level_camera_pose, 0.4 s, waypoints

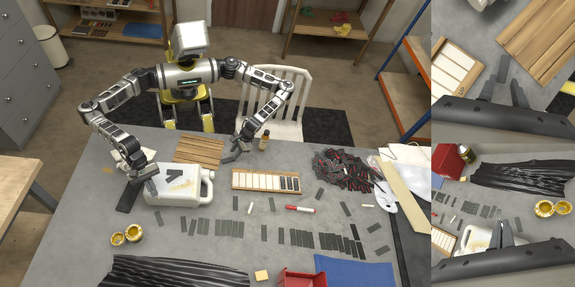R -194 938 440, 38 78 -50, -89 16 -42, 1. L 142 1089 735, -32 94 -11, -33 0 94, 33. Base. Camera 1848, 4 81 59, 100 -4 0
R451735360538578450411516458001 L535772434468594489467500594033 B500500500

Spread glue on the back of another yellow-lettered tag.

R473735383547575452413530462000
